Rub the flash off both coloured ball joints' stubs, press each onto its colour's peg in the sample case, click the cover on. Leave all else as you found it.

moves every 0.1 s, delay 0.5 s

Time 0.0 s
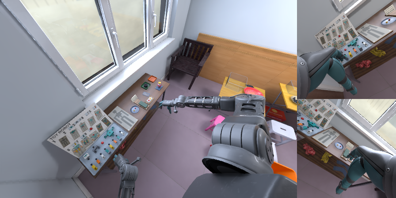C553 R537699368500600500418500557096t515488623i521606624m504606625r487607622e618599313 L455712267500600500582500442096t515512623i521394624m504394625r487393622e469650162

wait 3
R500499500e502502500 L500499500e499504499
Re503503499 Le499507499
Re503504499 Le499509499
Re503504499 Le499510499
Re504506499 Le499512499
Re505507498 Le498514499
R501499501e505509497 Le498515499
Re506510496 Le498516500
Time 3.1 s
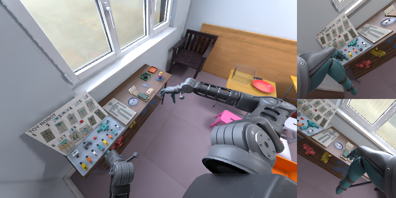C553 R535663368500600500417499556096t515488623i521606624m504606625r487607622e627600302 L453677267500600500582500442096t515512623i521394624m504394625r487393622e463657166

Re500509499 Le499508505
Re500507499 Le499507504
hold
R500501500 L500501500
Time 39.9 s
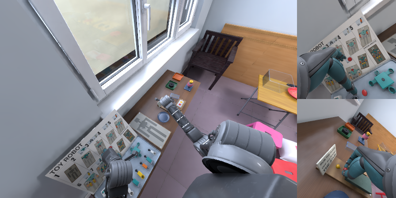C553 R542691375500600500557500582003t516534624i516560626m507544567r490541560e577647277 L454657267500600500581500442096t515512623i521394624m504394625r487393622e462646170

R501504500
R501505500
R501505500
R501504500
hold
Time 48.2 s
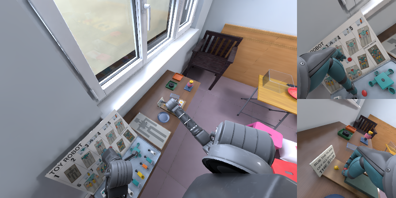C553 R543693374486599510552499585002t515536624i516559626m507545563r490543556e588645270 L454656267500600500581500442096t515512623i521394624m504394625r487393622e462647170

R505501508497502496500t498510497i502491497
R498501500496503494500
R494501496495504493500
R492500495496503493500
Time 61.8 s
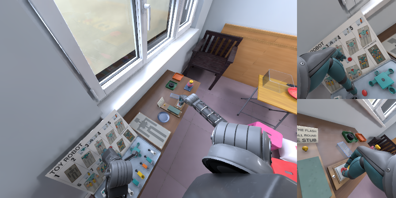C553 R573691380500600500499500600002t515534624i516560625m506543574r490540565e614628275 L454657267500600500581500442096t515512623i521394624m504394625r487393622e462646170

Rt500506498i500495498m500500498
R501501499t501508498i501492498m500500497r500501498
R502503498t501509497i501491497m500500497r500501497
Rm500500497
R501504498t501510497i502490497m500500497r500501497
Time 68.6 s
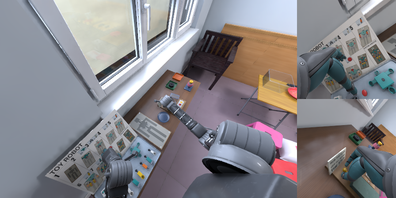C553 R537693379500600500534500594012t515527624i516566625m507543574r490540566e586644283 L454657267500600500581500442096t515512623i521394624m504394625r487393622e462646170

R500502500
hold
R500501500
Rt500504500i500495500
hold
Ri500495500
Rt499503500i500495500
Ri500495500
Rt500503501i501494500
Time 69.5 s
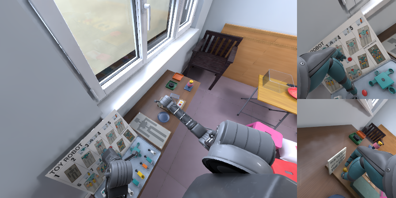C553 R537693379500600500534500594012t515528624i516565626m507543574r490540566e585644283 L454656267500600500581500442096t515512623i521394624m504394625r487393622e462646170

Rt500499500i500498499
Rt501504499i501495498m500500499
Rt501507497i501493497m500500497r500500497
R499499500
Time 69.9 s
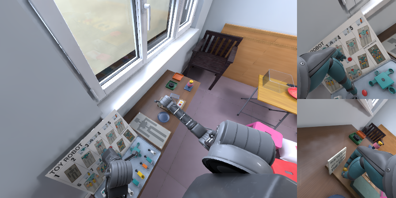C553 R537693379500600500534500594005t515532624i516560626m507544574r490540566e585644283 L454656267500600500581500442096t515512623i521394624m504394625r487393622e462646170

R500496501t501507498m500500497r500500497
R500492501m500500497r500500497
R500490500m500500497
R500492500m500500497r500500497
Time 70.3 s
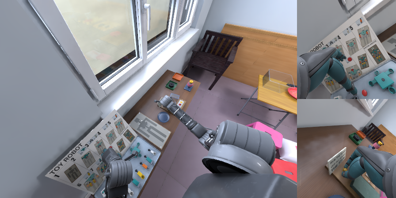C553 R537693379500600500534500594003t515532624i516557625m507544573r490540565e585644283 L454657267500600500581500442096t515512623i521394624m504394625r487393622e462646170

R500494500
Rm500500497r500501498
hold
hold
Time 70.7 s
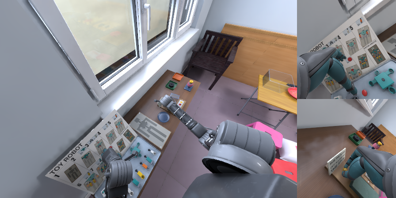C553 R537691379500600500534500594003t515533624i516557625m507544569r490540561e586644283 L454656267500600500581500442096t515512623i521394624m504394625r487393622e462646170

R505497501500499500500m500501498r500501499
R511495502500497500500
R521494504500495500500
R530494505500493500500
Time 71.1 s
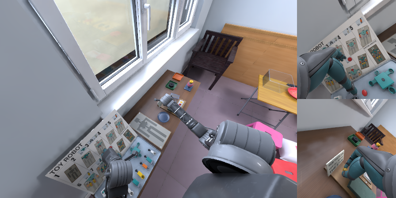C553 R537689379500600500534500594003t515533624i516557625m507544566r490541559e586644283 L454656267500600500581500442096t515512623i521394624m504394625r487393622e462646170

R536496506500492500500e530486496
R539498507500492500500
R540499507500492500500
R539499507500492500500
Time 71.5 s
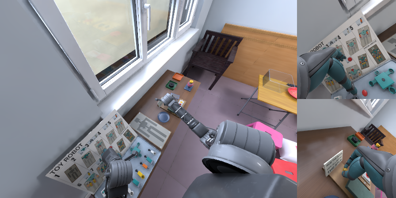C553 R540688379500600500531500595004t515533624i516557625m507545564r490542558e590642283 L454656267500600500581500442096t515512623i521394624m504394625r487393622e462646170

R539499507500492500500
R539499507500491500500
R538499506500491501500
R535499506500492500500
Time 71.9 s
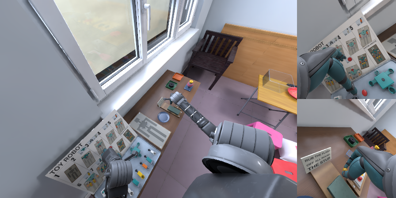C553 R557686382501600500518500598004t515533624i516557625m507545564r490542558e602636280 L454657267500600500581500442096t515512623i521394624m504394625r487393622e462646170

R526499505500494500500
R516499503500496500500
R507500501
R503500500
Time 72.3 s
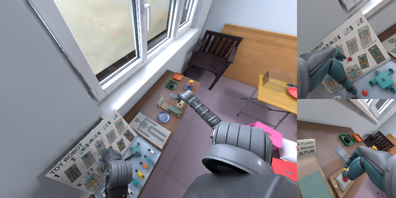C553 R574686385500600500505500600004t515533624i516557625m507545564r490542558e612629278 L454657267500600500581500442096t515512623i521394624m504394625r487393622e462646170

hold
hold
hold
hold
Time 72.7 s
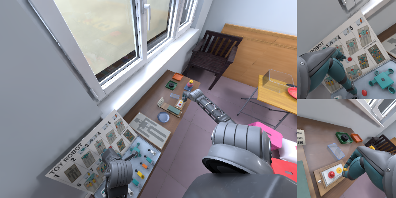C553 R582685387501600500498500600004t515533624i516557625m507545564r490542558e616625278 L454657267500600500581500442096t515512623i521394624m504394625r487393622e462646170

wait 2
R499501500
R497503501
R494505502
R492506502
R493507502
R494508501
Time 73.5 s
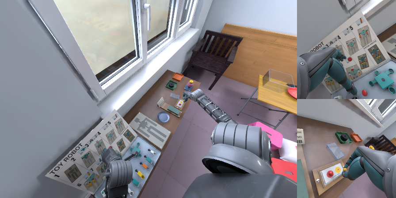C553 R582685387500600500499500600004t515533624i516557625m507545564r490542558e616625278 L454657267500600500581500442096t515512623i521394624m504394625r487393622e462646170

R497506501
R499505500
R500504500
R500504499
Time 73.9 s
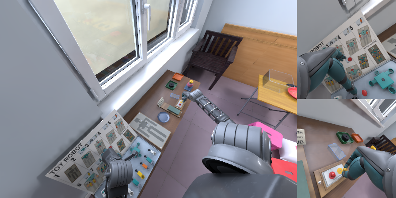C553 R579688387500600500499500600004t515533624i516557625m507545564r490542558e615626280 L454657267500600500581500442096t515512623i521394624m504394625r487393622e462646170

hold
R500502499
hold
hold
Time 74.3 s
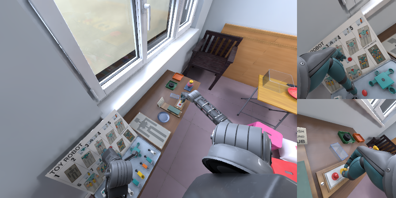C553 R578690388500600500499500600004t515533624i516557625m507545564r490542558e614627280 L454657267500600500581500442096t515512623i521394624m504394625r487393622e462646170

hold
R500502498t501511497i502490497
R500503496t502516495i503485495e503498499
R501504496i503484494r500501499
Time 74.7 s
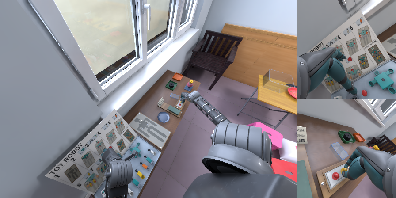C553 R578691388500600500499500600003t515533624i516557625m507545564r490542558e613627280 L454657267500600500581500442096t515512623i521394624m504394625r487393622e462646170

R501504497i502482493m500500499
R501505497r500501498
R501505496i502483493
R501506496
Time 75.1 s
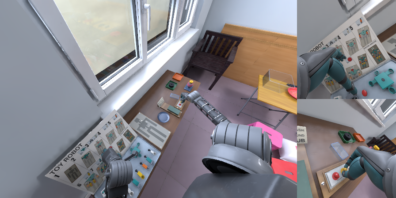C553 R578691387500600500499500600003t515534624i516558625m507545564r490542558e614627280 L454657267500600500581500442096t515512623i521394624m504394625r487393622e462647170

R502507496
hold
R502507495
hold
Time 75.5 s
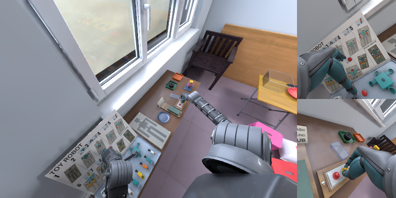C553 R578691387500600501499500600002t515535623i516558626m507545563r490543556e614627279 L454656267500600500581500442096t515512623i521394624m504394625r487393622e462646170

R501506496499500500500
R501506496
hold
hold
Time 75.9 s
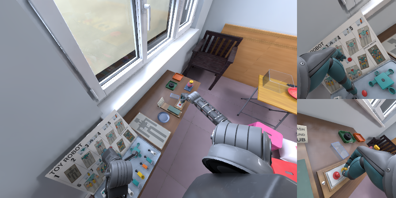C553 R578692387500600501499499600002t515535623i516558625m507545563r490543556e614627279 L454656267500600500581500442096t515512623i521394624m504394625r487393622e462647170

R502505496
R502503497
R503502497
R503502498t501511497i502487496
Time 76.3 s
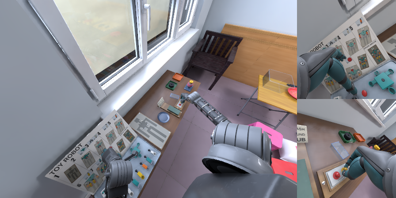C553 R578692387500600501498499600002t515535623i516558625m507545563r490543556e614627279 L454656267500600500581500442096t515512623i521394624m504394625r487393622e462647170

R502502498t501504499i501496499
Rt500499500i500501500
R502502498t500497500i500503500
Rt499495500i499504500
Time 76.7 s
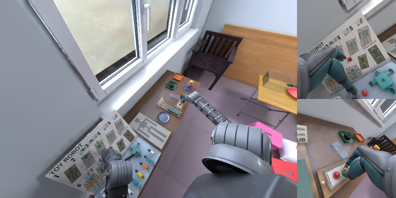C553 R578691387500600500498500600002t515535623i516558625m507545563r490543556e614627279 L454656267500600500581500442096t515512623i521394624m504394625r487393622e462647170

Rt500496500
Rt500499500
Ri500501499
hold
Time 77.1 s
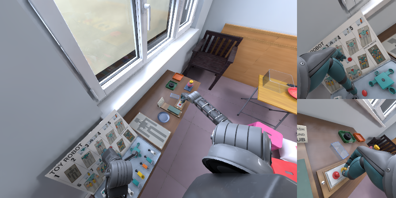C553 R579691387500600500498500600004t515534624i516560626m507545563r490543556e614627280 L454656267500600500581500442096t515512623i521394624m504394625r487393622e462646170

Rt500499500i500502499m500500502r500499502
Ri500502500m500501504r500499505
Rt500498501m500499507r500499506
Rm499499504r500499505
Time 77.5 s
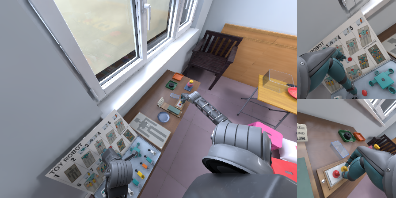C553 R579692387500600500498500600009t515530624i515563626m507545563r490543556e614627280 L454656267500600500581500442096t515512623i521394624m504394625r487393622e462646170

Rm499498505r500499505
Rm500499504r500498504
Rr500499503
R500499500m500500502
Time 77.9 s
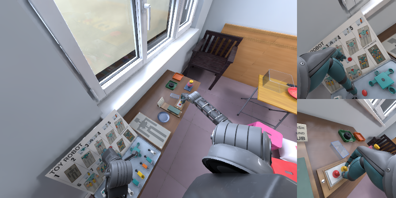C553 R579692387500600500499500600011t515530624i515566625m507545567r490542560e614627280 L454656267500600500581500442096t515512623i521394624m504394625r487393622e462646170

R499499500m500501502r500500501
R499498501
R498498501
R498498501
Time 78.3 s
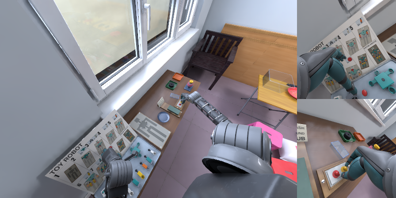C553 R579692387500600500499500600011t515529625i515566625m507543572r490540565e614627280 L454656267500600500581500442096t515512623i521394624m504394625r487393622e462646170

hold
R500499500
Rt500506500i500497501
hold
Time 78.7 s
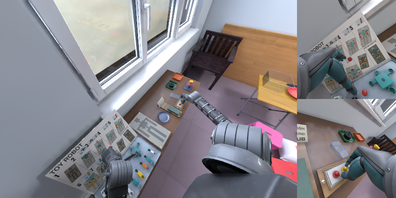C553 R578691387500600500499500600011t515529625i515566625m507544574r490540566e614627280 L454656267500600500581500442096t515512623i521394624m504394625r487393622e462646170

Rt500506500i500496500
Rt500505500i500493500
Rt500505500i501493500
Rt500501499i500498499
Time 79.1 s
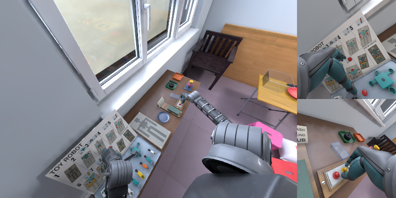C553 R578691387500600500499500600011t515529625i515566625m507544574r490540566e614627280 L454656267500600500581500442096t515512623i521394624m504394625r487393622e462646170

Rt501506498i501495498m500500499r500500499
Rt501510496i501491496m500500497r500500497
Ri501492497
Ri502491497m500500497r500500497
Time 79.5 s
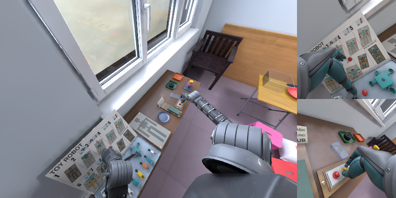C553 R578691387500600500498500600002t515535625i515561626m507544574r490540566e614626280 L454656267500600500581500442096t515512623i521394624m504394625r487393622e462646170

Rm500500497r500500497
Rm500500497
Rm500500497r500500497
Rt501511497i501489497m500500497r500500497
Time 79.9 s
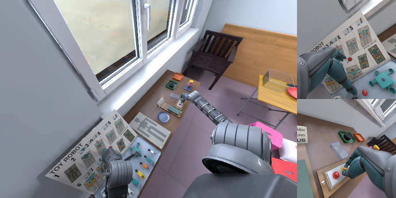C553 R578691387500600500498500600001t515536624i516560625m507544572r490540564e614626280 L454656267500600500581500442096t515512623i521394624m504394625r487393622e462646170

R500501499t501516495i502484495m500500497
R501502498t501517494i502483494m500500497r500501498
R501503497t502517494m500500497r500501498
R501504497m500500497
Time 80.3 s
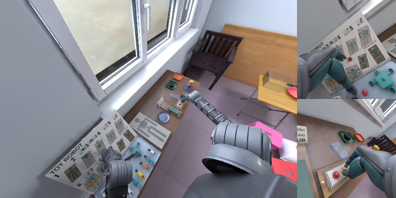C553 R578691387500600500499500600001t515536624i516560625m507544569r490540561e614627280 L454656267500600500581500442096t515512623i521394624m504394625r487393622e462646170

R501505497
R501506497m500501499r500501499
R501506496
R501507496
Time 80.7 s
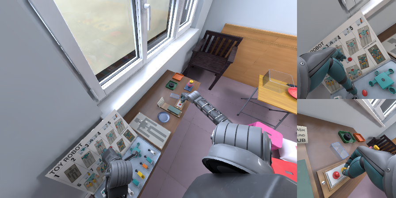C553 R578691387500600500498500600000t515537624i516560626m507544565r490541557e614627279 L454656267500600500581500442096t515512623i521394624m504394625r487393622e462646170

hold
R501508496
hold
hold
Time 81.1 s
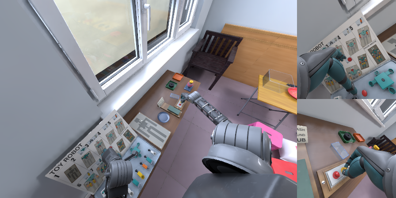C553 R578691387500600501498499600000t515537624i516560626m507545563r490542556e614627279 L454656267500600500581500442096t515512623i521394624m504394625r487393622e462646170

hold
hold
hold
R502504497
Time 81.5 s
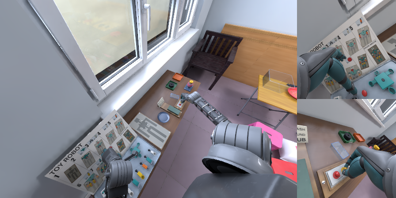C553 R578692387500600501498499600000t515537624i516560626m507545563r490542556e614627279 L454656267500600500581500442096t515512623i521394624m504394625r487393622e462647170

R502503497
R503502498
R503501498t501512496i502487495r500501500
Rt501504499i501495499r500501500
Rt500499500i500501500r500499500
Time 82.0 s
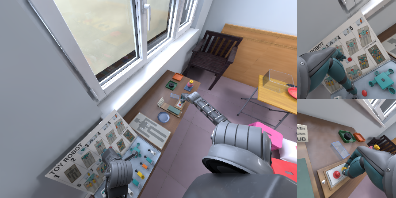C553 R578692387500600501498499600000t515537624i516560626m507545563r490542556e614627279 L454656267500600500581500442096t515512623i521394624m504394625r487393622e462647170

Rt500496500i500503500r500499500
Rt499495500i499504500
Rt499492500i499505499m500498503r500499504
Rm500499503r500498506
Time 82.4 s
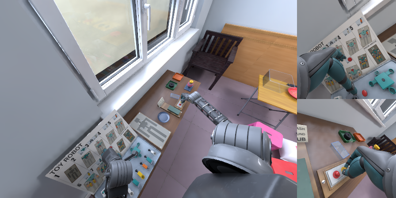C553 R579692387500600500498500600001t516537624i516561626m507545563r490543556e614627279 L454656267500600500581500442096t515512623i521394624m504394625r487393622e462646170

Rt500496500i500503499m499499507r500499508
Ri500499500m499500504r500499506
Rr500500504
Rm500500502
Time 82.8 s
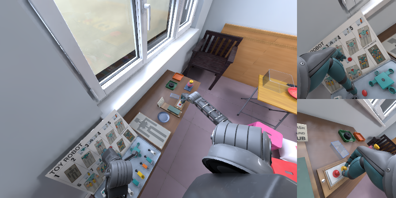C553 R579692386500600500498500600008t515532624i515565626m507545564r490542557e614627279 L454656267500600500581500442096t515512623i521394624m504394625r487393622e462646170

hold
Rm500500502
Rm500500502
R500497500m500500502
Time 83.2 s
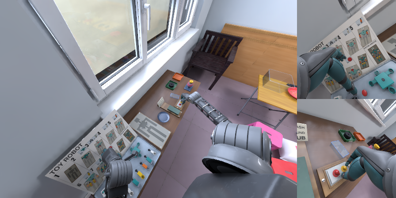C553 R579692386500600500499500600012t515528624i515566625m506543570r490540566e614627279 L454656267500600500581500442096t515512623i521394624m504394625r487393622e462646170

R500493500m500500502
R500488500m500500502
R500485501m500500502
R500487501
R500491500
R500495500
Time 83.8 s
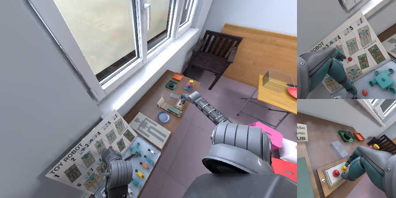C553 R579691386500600500499500600012t515528624i515566625m506543572r490540566e615626279 L454656267500600500581500442096t515512623i521394624m504394625r487393622e462646170

hold
R500500500
hold
hold
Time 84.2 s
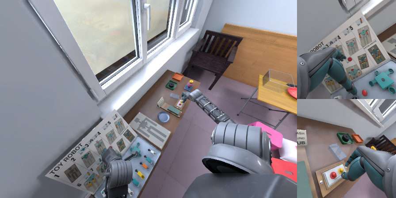C553 R579685386500600500498500600011t515528624i515566625m506543574r490540566e616625279 L454656267500600500581500442096t515512623i521394624m504394625r487393622e462646170

Rt500496501i500506501m500500504
Rt500484502i499519502m499505522
Rt500471501i505531501m498527543
Rt501469499i505529499m498553545
Rt500474496i507520497m499558528
Rt500485497i506511497m502534509
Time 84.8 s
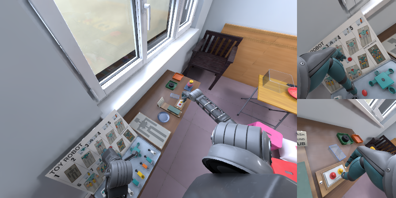C553 R579685386500600500498500600012t515528624i515567625m506543575r490540566e616625279 L454656267500600500581500442096t515512623i521394624m504394625r487393622e462646170

Rm502517500
hold
Rt500506501i501499500m501497500
R498500503500502500500t500516502i500490500m500488500
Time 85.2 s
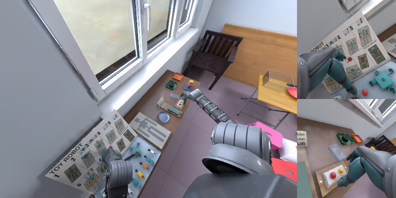C553 R579685386500600500498500600091t515493624i521601626m504597626r490540566e616625279 L454656267500600500581500442096t515512623i521394624m504394625r487393622e462646170

R495500507500504500500t500516501m500488500
R490500513500508500500t500512500m500488500
R486500518500512500500t500504500i500493499m500495500
R483499522500514500500t500504500i500496500m500495500
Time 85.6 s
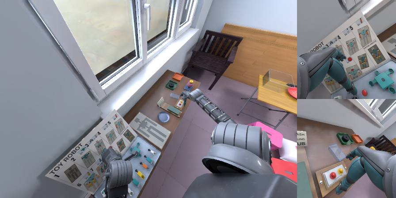C553 R579685386500600500498500600096t515489623i524601626m506604625r490540566e616625279 L454656267500600500581500442096t515512623i521394624m504394625r487393622e462646170

R482499524500515499500i500496500m500496500
R483499524500515499500i500501500m500499500
R484499522500515500500t500510500i500496500m500496500r500500499e475505525
R488500517500511500500t500501500i500499500m500499500r500500501
